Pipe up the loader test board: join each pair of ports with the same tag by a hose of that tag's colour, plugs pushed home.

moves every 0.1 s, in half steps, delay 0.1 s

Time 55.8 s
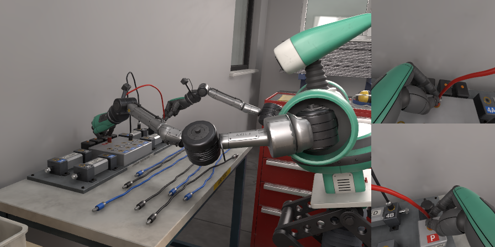C513 R479582636449579467441496581000t515539625i517554626m507545565r490542558l478541552e600572619 L430585558507573568600497493000t512460624i517451625m506456570r490459562l479460556e512565465

Rt502519492i503480491m500499502r500500501l501499501 Lt503498499i500501499m500500501r500501501l500500501
Rt500501498i500499498m500500506r500500502l501498505 Lt503507500i499490501m500500503r500500502l500500502
Rt499488499i498512499r500498507l500499503 Lt503513501i498483501m500500504r500501503l500501503
Rt499485500i497514499m500500506r500499504l500499506 Lt503515501i498483500
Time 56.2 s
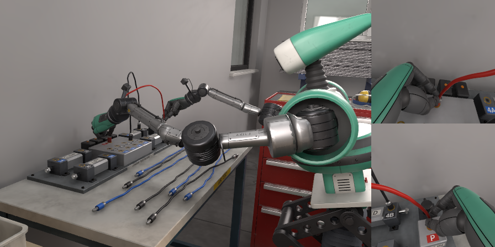C513 R479582636449579467441496581000t515538624i517556626m507544568r490542559l479540555e600572619 L430585558506573568600497493000t512462623i516446625m506456572r490459563l479460557e512565465

Rt501485500i498514499m500500502 L503496503t503514501i499489500m500500502r500500502
Rt500494500i499506500m500500502r500500502l501499503 Lt501505500l500500501
R500504500t500499500i500501500m500500502 Li500499500
Rr500500502 L499498498t500498500
